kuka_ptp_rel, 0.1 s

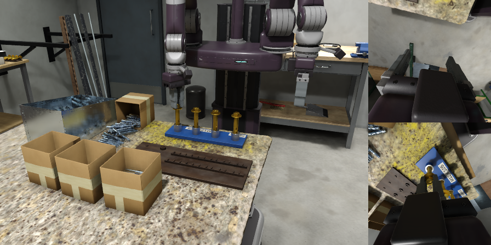R joints -13 21 35 113 1 10 132, 346 -121 126, 1 0 -100, -87 49 0, 18. L joints 20 14 29 105 0 32 -109, 388 305 215, 0 0 -100, -100 0 0, 94. Torso joints 909. Base. Camera 1328 311 509, -85 -35 -39, -37 93 -2

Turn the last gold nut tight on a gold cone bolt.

R: PTP_REL {A1 0.04, A2 -0.08, A3 0.13, A4 -0.04, A5 0.17, A6 -0.05, A7 12.21}
R: GRIP(10.7)
